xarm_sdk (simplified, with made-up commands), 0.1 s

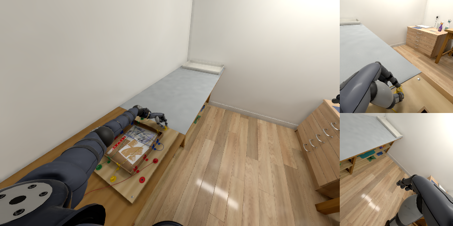R 460 -310 1279, 0 0 -100, 100 0 0, 96, tips 15 -12 123, 21 106 124, 4 106 125, -13 107 122, -28 104 102. L 652 255 846, -21 -60 -77, -90 42 -9, 4, tips 15 -31 125, 16 -57 126, 7 -45 63, -10 -43 56, -22 -42 51. Base. Head 20 40. Camera 130 29 1444, 72 26 -64, 34 -94 0
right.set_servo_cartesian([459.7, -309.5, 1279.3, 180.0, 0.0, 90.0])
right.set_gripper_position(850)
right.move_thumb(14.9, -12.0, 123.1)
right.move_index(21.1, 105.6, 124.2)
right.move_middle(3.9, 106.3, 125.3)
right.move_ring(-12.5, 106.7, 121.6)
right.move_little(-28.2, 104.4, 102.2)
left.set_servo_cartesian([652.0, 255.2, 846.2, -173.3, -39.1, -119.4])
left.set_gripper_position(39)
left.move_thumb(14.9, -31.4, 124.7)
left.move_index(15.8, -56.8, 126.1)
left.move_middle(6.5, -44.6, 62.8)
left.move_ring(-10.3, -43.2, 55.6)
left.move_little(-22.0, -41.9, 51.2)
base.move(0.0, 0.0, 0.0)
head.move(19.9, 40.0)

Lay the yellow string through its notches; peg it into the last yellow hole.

right.set_servo_cartesian([460.2, -309.3, 1279.1, 180.0, 0.0, 90.0])
left.set_servo_cartesian([651.1, 254.8, 840.0, -173.6, -39.1, -119.2])
left.set_gripper_position(0)
left.move_thumb(15.9, -49.4, 118.7)
left.move_index(18.8, -38.8, 119.1)
left.move_middle(6.4, -44.1, 63.5)
left.move_ring(-10.4, -43.5, 55.1)
left.move_little(-21.5, -41.4, 51.6)
